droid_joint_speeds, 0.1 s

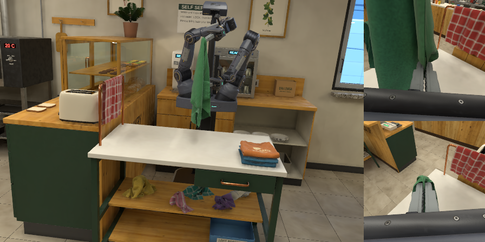R joints -45 43 17 48 -88 108 80, 528 -23 1416, 61 -64 -47, -72 -69 0, 3. L joints -14 25 1 134 -34 -44 -3, 457 -12 1123, 66 -71 -24, -73 -68 0, 3. Torso joints 593. Base. Camera 2510 82 1452, -96 -10 -27, -12 99 6

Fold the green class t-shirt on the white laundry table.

[0.00, 0.00, 0.00, 0.00, 0.00, 0.00, 0.00, 0.95, 0.00, 0.00, 0.00, 0.00, 0.00, 0.00, 0.00, 0.99, 0.000, 0.000, 0.000, 0.00]
